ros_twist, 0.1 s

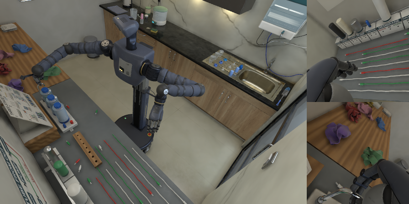R 533 -548 1062, 0 0 -100, -16 -99 0, 6, tips 15 36 124, 23 57 125, 7 57 125, -10 41 57, -22 42 51. L 359 429 1211, 0 0 -100, -94 -34 0, 96, tips 15 12 123, 21 -106 124, 4 -106 125, -13 -107 122, -28 -104 102. Base. Camera 905 714 2079, -59 -32 -74, -57 81 11

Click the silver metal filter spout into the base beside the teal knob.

right_twist: {linear: {x: -0.002, y: -0.003, z: 0.004}, angular: {x: 0.00, y: 0.00, z: 0.00}}
right_gripper: {position: 0.000}
right_thumb: {thumb_x: -0.002, thumb_y: -0.031, thumb_z: 0.011}
right_index: {index_x: 0.000, index_y: 0.013, index_z: 0.004}
right_middle: {middle_x: 0.005, middle_y: 0.015, middle_z: 0.005}
right_ring: {ring_x: 0.000, ring_y: 0.000, ring_z: 0.000}
right_little: {little_x: 0.000, little_y: 0.000, little_z: 0.000}
left_twist: {linear: {x: 0.000, y: 0.000, z: 0.000}, angular: {x: 0.00, y: 0.00, z: 0.00}}
left_gripper: {position: 0.096}
left_thumb: {thumb_x: 0.000, thumb_y: 0.000, thumb_z: 0.000}
left_index: {index_x: 0.000, index_y: 0.000, index_z: 0.000}
left_middle: {middle_x: 0.000, middle_y: 0.000, middle_z: 0.000}
left_ring: {ring_x: 0.000, ring_y: 0.000, ring_z: 0.000}
left_little: {little_x: 0.000, little_y: 0.000, little_z: 0.000}
cmd_vel: {linear: {x: 0.000, y: 0.000}, angular: {z: 0.00}}
